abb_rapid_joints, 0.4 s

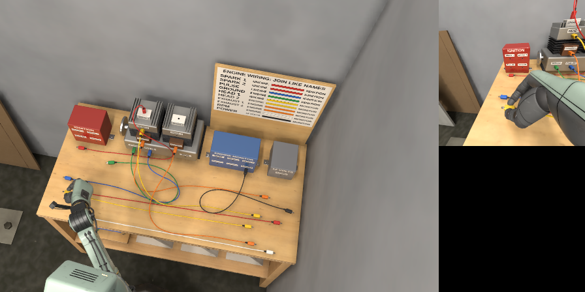R joints -47 0 119 -7 -70 62, 443 414 78, -1 63 -78, 100 -3 -4, 0, tips 19 43 147, 22 70 149, 8 54 75, -14 51 67. Torso joints 588. Base. Camera 36 -247 1746, 43 8 -90, 30 -95 6
MoveAbsJ [-47.0,0.1,119.3,-6.6,-69.9,62.3], vmax, fine, tool0;
g_MoveTo 0.2;
Set_thumb [19.3,42.7,147.3];
Set_index [22.3,69.5,149.3];
Set_middle [8.4,54.4,74.8];
Set_ring [-13.6,51.5,66.9];
Set_torso [587.9];
Set_base [0.0,0.0,0.0];

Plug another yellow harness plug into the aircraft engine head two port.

MoveAbsJ [-52.9,2.7,130.1,-30.2,-82.9,82.7], vmax, fine, tool0;
g_MoveTo 0.0;
Set_thumb [24.2,72.7,134.3];
Set_index [27.2,40.1,135.0];
Set_middle [8.4,54.5,74.2];
Set_ring [-13.6,51.2,67.2];
Set_base [0.1,0.0,0.0];
